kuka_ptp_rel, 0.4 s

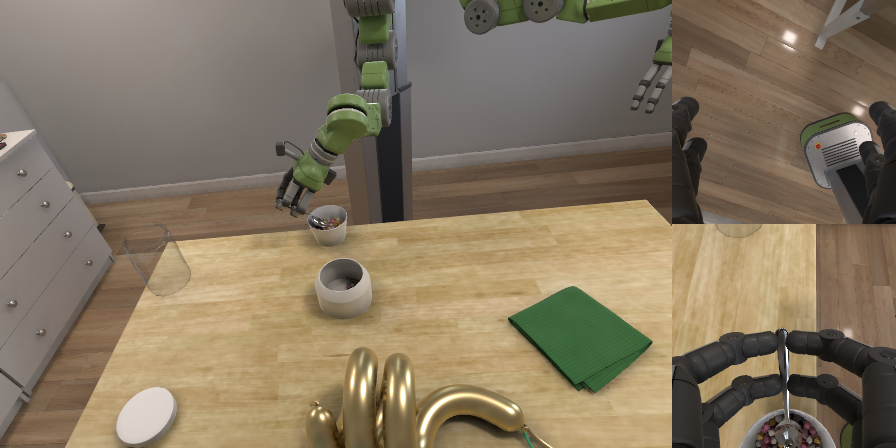R joints 56 -17 59 77 96 126 -73, 185 -638 108, -42 -51 -75, -76 65 -2, 4, tips 18 -11 131, 18 9 131, -18 9 130, -18 -9 131. L joints 3 31 60 13 143 122 -156, 668 207 136, 11 -8 -99, -37 -93 4, 126, tips 18 74 147, 18 -74 147, -18 -74 147, -18 74 147. Torso joints 792. Camera 843 -1006 644, -61 47 -63, 69 72 -13

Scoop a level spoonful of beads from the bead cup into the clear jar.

R: PTP_REL {A1 -1.43, A2 -0.83, A3 -1.57, A4 0.35, A5 0.92, A6 -0.21, A7 2.64}
R: GRIP(0.0)
